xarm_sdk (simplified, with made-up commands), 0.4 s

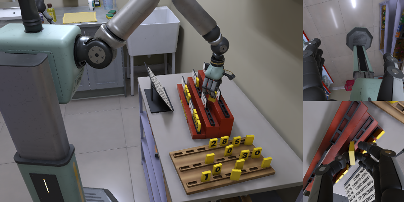R 220 -712 208, -1 0 -100, -77 63 0, 6, tips 0 -15 145, 23 18 147, 0 9 147, -23 18 147. L 382 150 433, 0 0 -100, 0 -100 0, 126, tips 0 76 145, 23 -74 147, 0 -74 147, -23 -74 147. Base. Camera -849 -524 890, 82 8 -57, 9 -100 0
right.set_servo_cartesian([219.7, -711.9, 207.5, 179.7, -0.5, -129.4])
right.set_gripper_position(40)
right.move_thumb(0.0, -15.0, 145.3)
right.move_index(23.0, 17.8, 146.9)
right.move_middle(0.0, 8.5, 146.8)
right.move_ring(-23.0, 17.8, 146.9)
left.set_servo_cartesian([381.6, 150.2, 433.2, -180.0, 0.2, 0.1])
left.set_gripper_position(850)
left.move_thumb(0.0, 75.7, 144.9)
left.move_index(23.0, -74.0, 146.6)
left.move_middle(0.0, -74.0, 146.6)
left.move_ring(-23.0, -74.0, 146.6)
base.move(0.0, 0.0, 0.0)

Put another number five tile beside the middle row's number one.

right.set_servo_cartesian([318.6, -705.3, 217.3, 180.0, -0.6, -145.4])
right.set_gripper_position(0)
right.move_thumb(0.0, -9.8, 143.5)
right.move_index(23.0, 18.4, 146.6)
right.move_middle(0.0, 0.5, 143.2)
right.move_ring(-23.0, 18.4, 146.6)
left.set_servo_cartesian([381.5, 150.4, 433.2, -180.1, 0.1, 0.1])
base.move(0.0, -0.1, 0.0)
